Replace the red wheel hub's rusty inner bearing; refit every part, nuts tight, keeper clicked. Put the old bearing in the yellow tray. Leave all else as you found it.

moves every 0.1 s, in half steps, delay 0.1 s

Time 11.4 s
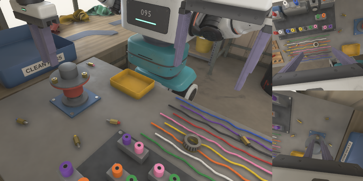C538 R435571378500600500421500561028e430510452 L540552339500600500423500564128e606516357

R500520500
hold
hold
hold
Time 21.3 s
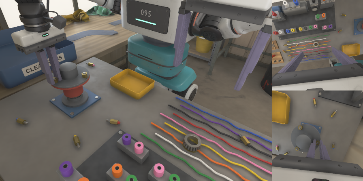C538 R435585378500600500463500407016e422523452 L540552339500600500423500564128e606516357

R500500500500388500500
R500500500500390500500e497508499
R499500498500390500500
R499500498500388500500
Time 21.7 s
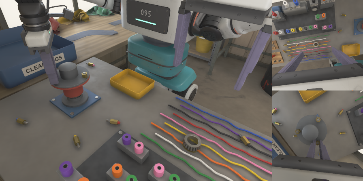C538 R435585378500600500545500410016e421525452 L540552339500600500423500564128e606516357

R499500498500388500500
R499500498500392500500
R499500498500406500500
R499500498500424500510
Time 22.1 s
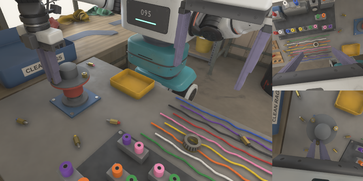C538 R435585378500600500595500468016e420528451 L540552339500600500423500564128e606516357

R499500498500456500507
R499500498500484500500
R500500500
R501500502500506500500
